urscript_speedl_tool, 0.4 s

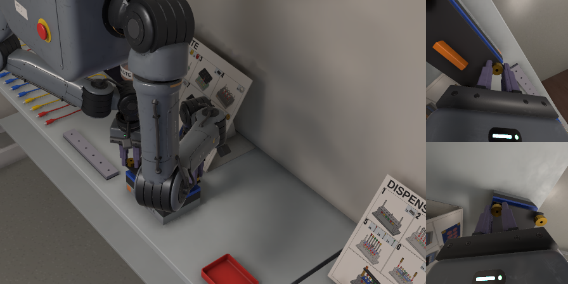R 6 1269 1372, 0 100 0, -43 0 -90, 23. L -165 1269 1422, 0 100 0, -99 0 16, 23. Base. Camera 1381, 3 64 77, 100 -4 0

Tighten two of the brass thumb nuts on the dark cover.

speedl(in_tool([0.000, 0.000, 0.000, 0.00, 0.00, 2.11]), a=5) # right
rq_move(254) # right
speedl(in_tool([0.000, -0.001, 0.000, -0.01, 0.02, 2.09]), a=5) # left
rq_move(254) # left
set_base([0.000, 0.000, 0.000])
